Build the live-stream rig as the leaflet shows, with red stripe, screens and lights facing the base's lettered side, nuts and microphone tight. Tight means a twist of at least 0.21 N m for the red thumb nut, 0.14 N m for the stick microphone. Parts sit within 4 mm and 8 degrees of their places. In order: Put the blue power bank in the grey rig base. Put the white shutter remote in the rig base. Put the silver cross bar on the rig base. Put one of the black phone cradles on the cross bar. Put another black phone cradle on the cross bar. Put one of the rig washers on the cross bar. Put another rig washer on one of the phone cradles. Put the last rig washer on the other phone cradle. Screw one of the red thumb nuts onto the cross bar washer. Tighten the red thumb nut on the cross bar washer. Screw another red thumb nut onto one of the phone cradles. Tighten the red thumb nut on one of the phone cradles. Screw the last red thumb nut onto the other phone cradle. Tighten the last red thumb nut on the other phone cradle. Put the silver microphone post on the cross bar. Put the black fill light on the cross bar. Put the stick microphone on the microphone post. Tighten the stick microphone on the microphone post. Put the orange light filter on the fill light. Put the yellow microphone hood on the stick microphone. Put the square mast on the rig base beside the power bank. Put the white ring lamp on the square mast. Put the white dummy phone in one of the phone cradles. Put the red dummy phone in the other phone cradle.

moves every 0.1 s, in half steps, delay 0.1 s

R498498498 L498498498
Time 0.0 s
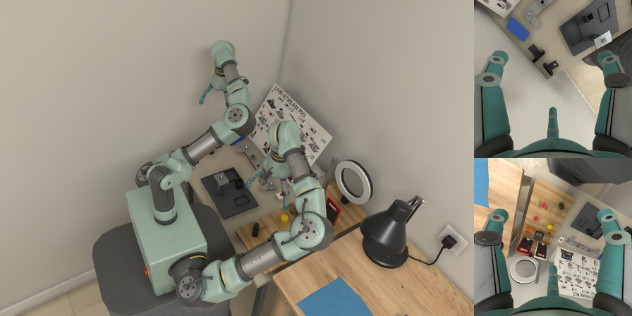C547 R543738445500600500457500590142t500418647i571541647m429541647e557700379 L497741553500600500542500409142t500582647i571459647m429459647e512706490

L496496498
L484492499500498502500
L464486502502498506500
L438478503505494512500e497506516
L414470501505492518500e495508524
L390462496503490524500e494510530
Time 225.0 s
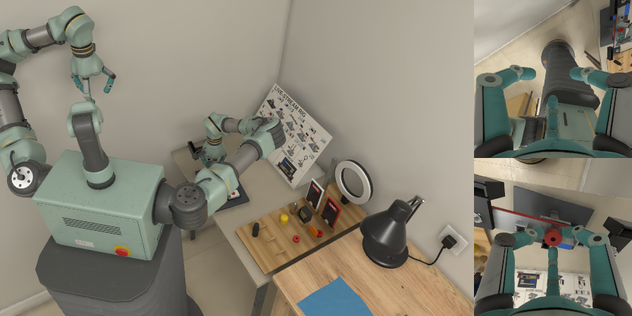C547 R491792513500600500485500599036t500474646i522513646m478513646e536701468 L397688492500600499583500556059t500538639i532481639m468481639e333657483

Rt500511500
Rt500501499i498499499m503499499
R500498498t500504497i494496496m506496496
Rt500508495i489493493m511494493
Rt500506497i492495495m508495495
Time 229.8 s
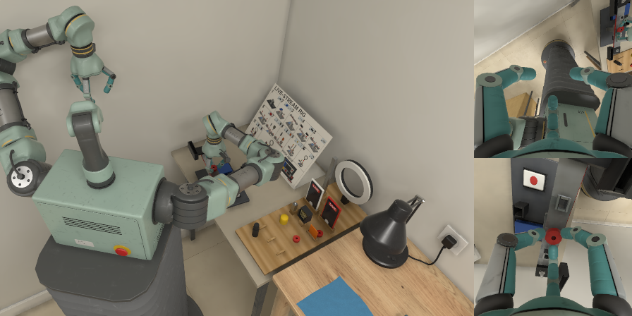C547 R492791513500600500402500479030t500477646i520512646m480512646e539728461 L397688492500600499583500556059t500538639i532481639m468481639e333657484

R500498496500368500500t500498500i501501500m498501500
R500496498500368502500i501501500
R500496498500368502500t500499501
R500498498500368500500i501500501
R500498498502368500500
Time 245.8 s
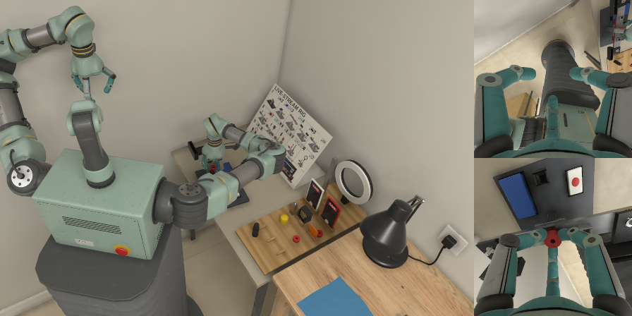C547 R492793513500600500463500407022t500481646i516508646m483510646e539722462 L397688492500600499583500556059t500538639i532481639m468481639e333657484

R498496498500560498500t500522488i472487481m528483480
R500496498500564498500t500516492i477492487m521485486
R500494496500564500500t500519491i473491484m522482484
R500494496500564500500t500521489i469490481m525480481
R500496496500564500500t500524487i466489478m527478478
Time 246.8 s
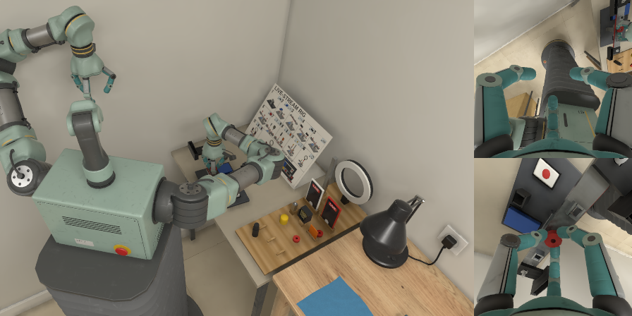C547 R491793513500600500411500454021t500482645i518505646m486513646e539727461 L397688492500600499583500556059t500538639i532481639m468481639e333657484

hold
Rt500518491i472491483m522482484
Rt500506497i490498496m507492496
Rt500499500i501500500m499500500
Rt500498500i501501500m498501500
R500496496t500497500i502502500m497501500
Rt500497500i502502500m497501500
Ri502502500
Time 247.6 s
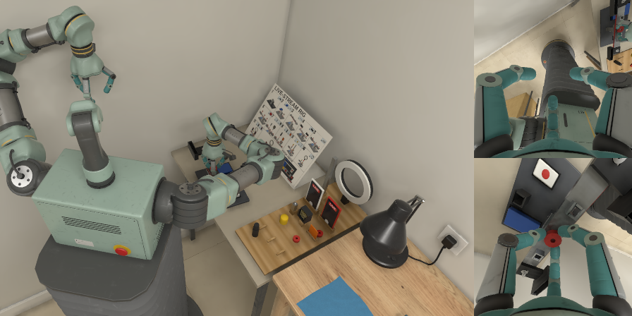C547 R491793513500600500411500455028t500478646i521506646m483514646e539727461 L397688492500600499583500556059t500538639i532481639m468481639e333657484

Ri502503500m497500500
Rt500499500i501504500m497499500
Rt500498500i500504500m497499500
R500498498502492500500t500498501
R500498498502458500500i500502501
R500496498500418500500
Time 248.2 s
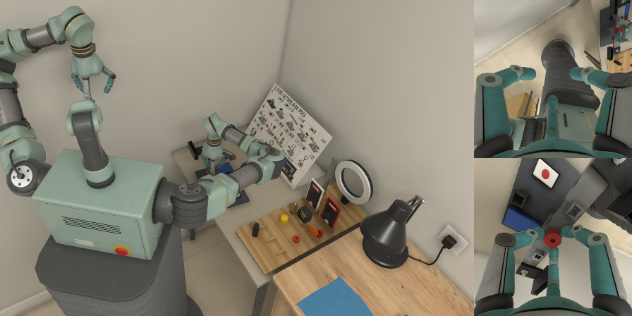C547 R491793513500600500411500454034t500475646i522511646m479514646e539727461 L397688492500600499583500556059t500538639i532481639m468481639e333657484

R500496498500388500500m499499500
R500496498500382500500
R500498498500414500500
hold
hold
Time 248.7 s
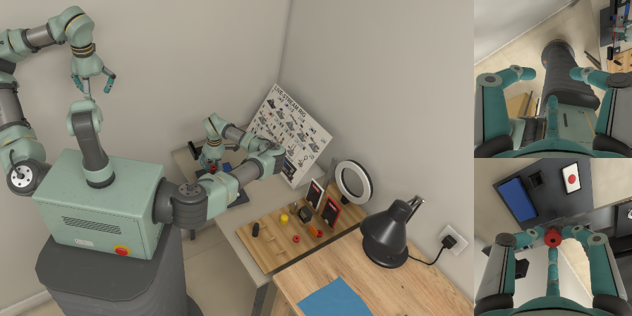C547 R491793513500600500460500408035t500474647i523513647m478513646e539722462 L397688492500600499583500556059t500538639i532481639m468481639e333657484

Rt500504500i495498500m503498501
Rt500505500
Rt500505500i494497500m504498500
Rt500505500i495497500m505497500
Rt500505500i499499500m505497500
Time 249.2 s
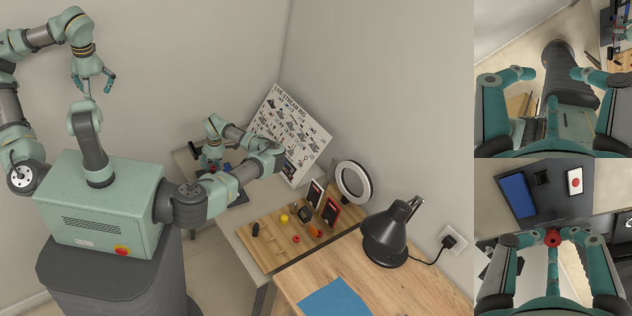C547 R492793513500600500466500406028t500479647i519511647m480511647e539722462 L397688492500600499583500556059t500538639i532481639m468481639e333657484

Rt500506498i492495496m508496497
Rt500515492i479488487m520489488
Rt500519489i474485483m524486483
Ri476486485m523486485
Rm522486486
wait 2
R500496498502502500500
R500496498502516500500
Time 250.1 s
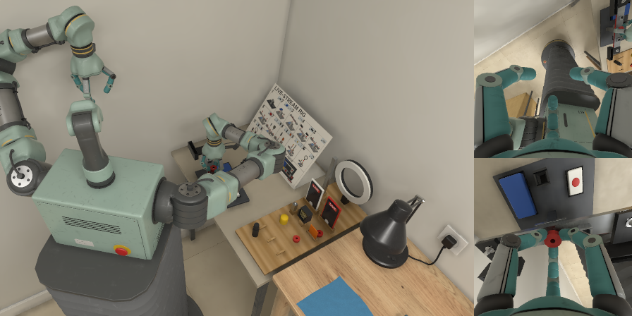C547 R491793513500600500466500406022t500481646i516510646m483510646e539722462 L397688492500600499583500556059t500538639i532481639m468481639e333657484

R500496498500532500500
R500496498500544500500
R500496498500550500500t500520489i474485482m523483483
R500496496500550500500t500522487i470484479m525480480
R500496496500550500500t500525485i467484476m526477478
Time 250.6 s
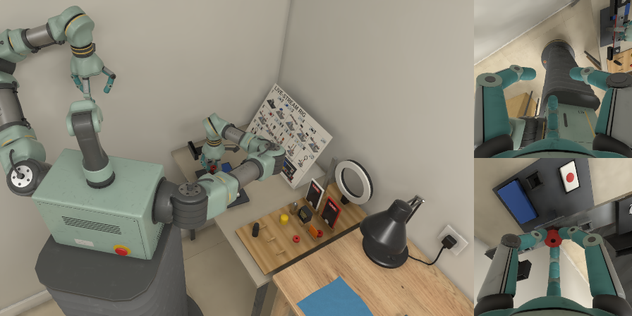C547 R491793513500600500446500416022t500481646i518508646m486513646e539723462 L397688492500600499583500556059t500538639i532481639m468481639e333657484

R502494496500552500500i465486476m524476479
R502494496500550500500
R502494496500536500500i465487477m523475480
hold
Ri464488476m522474479
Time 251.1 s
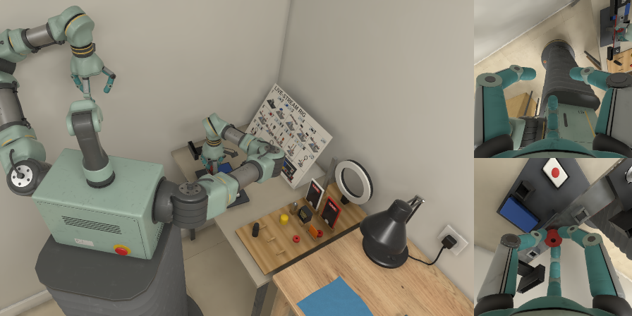C547 R491793513500600500421500438022t500481646i519506646m487513645e539726461 L397688492500600499583500556059t500538639i532481639m468481639e333657484

hold
Rm521473479
hold
Rt500513494i481493490m514486491
Rt500501500i499500500m501500500
Rt500499500i501501500m499501500
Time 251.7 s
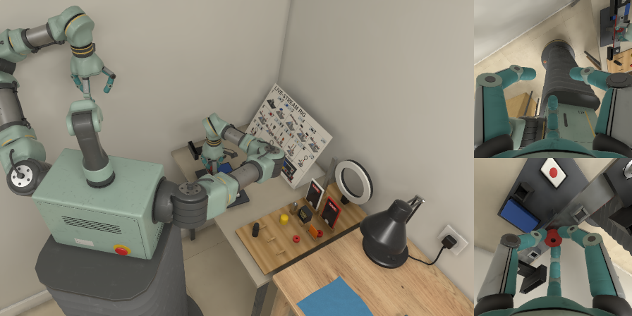C547 R491793513500600500420500440023t500481646i519506647m487513646e539726461 L397688492500600499583500556059t500538639i532481639m468481639e333657484

Rt500497500i501501500m498501500
Rt500497499i502502499m497500499
Rt500497499m497500499
Ri502502500
Rt500499500
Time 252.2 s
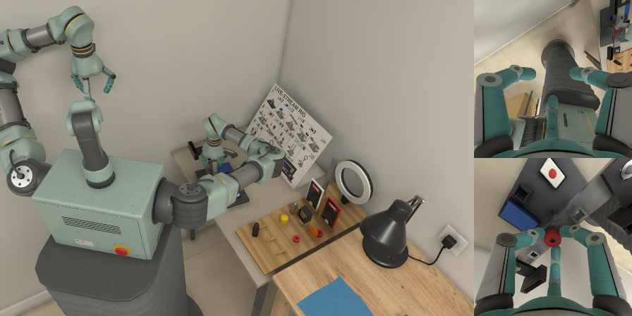C547 R491793513500600500419500441031t500476646i522508646m483516646e539726461 L397688492500600499583500556059t500538639i532481639m468481639e333657484

hold
R500496498i501501500m499499500
R500490498t500499501i500502500m497498501
R500486498i500503500m497498501
R500484498m497499501
Rm498499500
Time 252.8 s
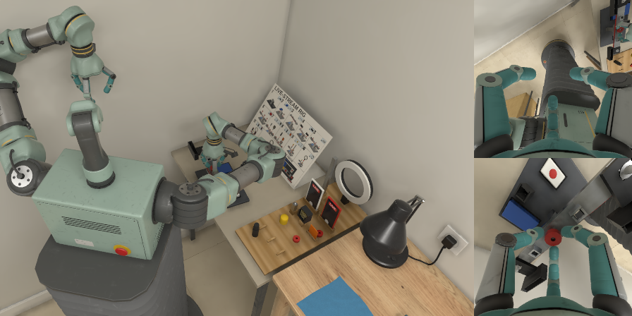C547 R492792513500600500419500441034t500475647i523511646m480514646e539725461 L397688492500600499583500556059t500538639i532481639m468481639e333657484

Ri500501500
hold
hold
R502472494t500496500i503502500m497502500
R511450487500502500500
R540446468500506500500t500497500
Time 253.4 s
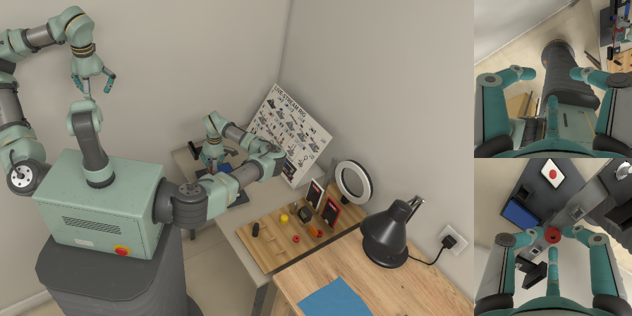C547 R492789513500600500419500441038t500473647i524513646m477514646e539724461 L397688492500600499583500556059t500538639i532481639m468481639e333657484

R571464444500510500500
R596484425500514500500
R606492418500514500500
R610496418500514500500
R608498418500514500500
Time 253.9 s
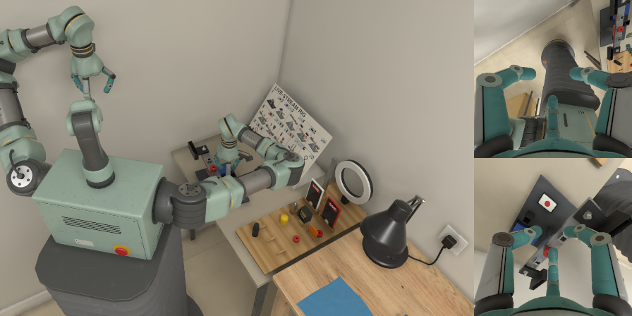C547 R508784500500600500415500448042t500471647i525514647m475515646e552719449 L397688492500600499583500556059t500538639i532481639m468481639e333657484

R608498418500514500500
R606498418500514500500
R606496418500514500500
R606498418498514500500
R606498418498514500500
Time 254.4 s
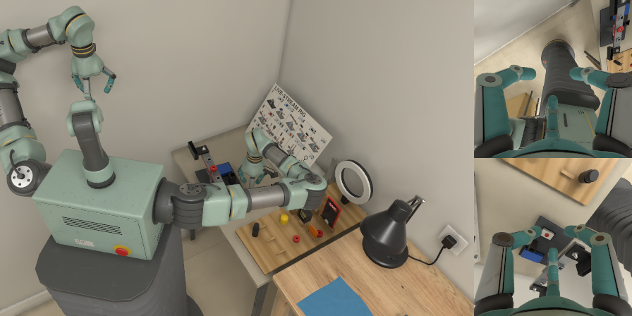C547 R531784483500600500410500457042t500471647i525514647m475515646e565716424 L397688492500600499583500556059t500538639i532481639m468481639e333657484

R606498418500514498500
R606496418500514498500
R606498418500514498500
R606504420500516500500
R604516420500516500500
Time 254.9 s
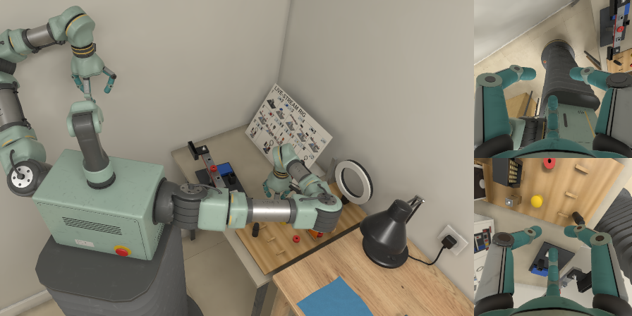C547 R554784466500600500406500466042t500471647i525514647m475515646e570709401 L398688492500600499583500556059t500538639i532481639m468481639e333657484

R596540427500516500500
R585564433500516500500
R567588446500516500500
R552602457500514498500
R534604470500512498500
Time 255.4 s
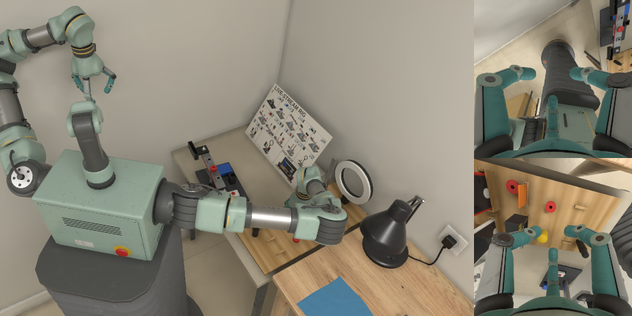C547 R573796452499600500402499478042t500471647i525514647m475515646e570705389 L397688491500600499583500556059t500538639i532481639m468481639e333657484

R523596479500508498500
R511574489
R504554494
R498530496
hold
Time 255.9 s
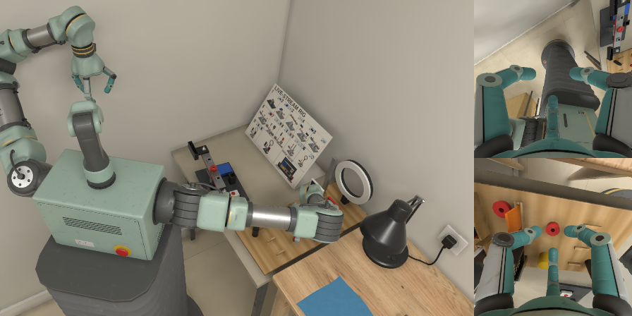C547 R578814449500600500402500482042t500471647i525514647m475515646e570711393 L397688492500600499583500556059t500538639i532481639m468481639e333657484

hold
hold
hold
hold
R498496500
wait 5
R496496498
hold
hold
hold
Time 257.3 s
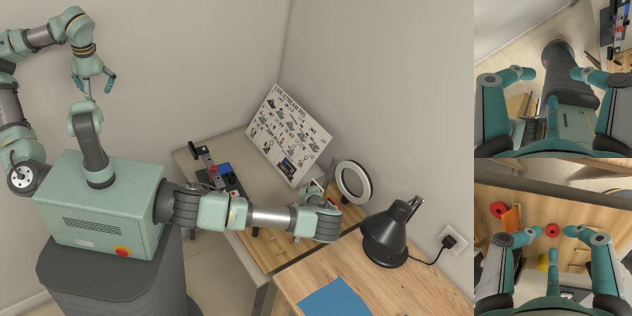C547 R577815449500600500402500482042t500471647i525514647m475515646e570712394 L397688492500600499583500556059t500538639i532481639m468481639e333657484

R494512502
R492528504
R492540502
R496536500
R498524498
R500510498502502500500
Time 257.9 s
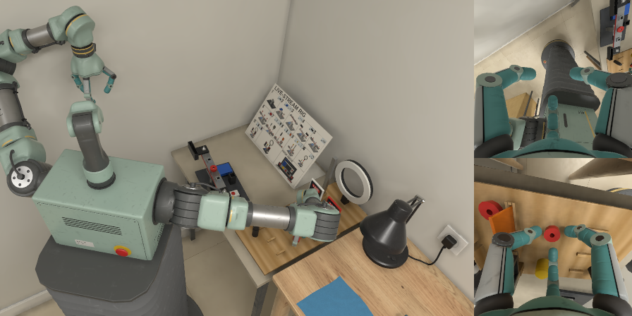C547 R577821450500600500402500482042t500471647i525514647m475515646e570716397 L397688492500600499583500556059t500538639i532481639m468481639e333657484

hold
hold
hold
Rt500505500i496498500m503498500
Rt500508500i493496500m506496500
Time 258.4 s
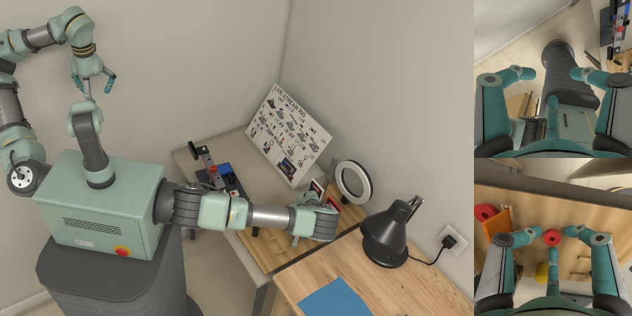C547 R577822450500600500401500483042t500471647i525514647m475515646e570716397 L397688492500600499583500556059t500538639i532481639m468481639e333657484

Rt500507498i491495497m508495497
Rt500503500i498499500m501499500
Rt500504500i497498501m503498501
Rt500502499i497499499m502499499
Rt500513494i483490491m517490492
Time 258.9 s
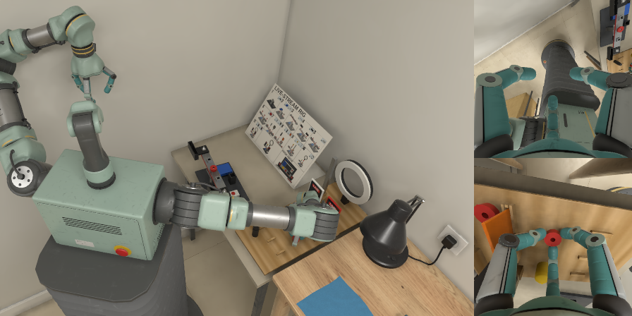C547 R577823450500600500401500483027t500479647i519511647m481511646e570716397 L397688492500600499583500556059t500538639i532481639m468481639e333657484

Rt500520489i475486483m525486484
Rt500519491i477487486m523487487
Rt500519491m522487487
Rm521487487
Rt500514494i484489491m515489491
Rt500513494
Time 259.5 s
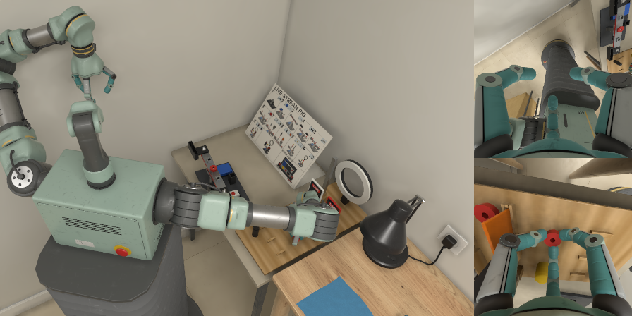C547 R577823450500600500401500483022t500481645i516510645m484510645e570716397 L397688492500600499583500556059t500538639i532481639m468481639e333657484

Ri485490492m515490492
hold
R496482500500498500500m514491492
R496456500t500513494
R492422504500492500500
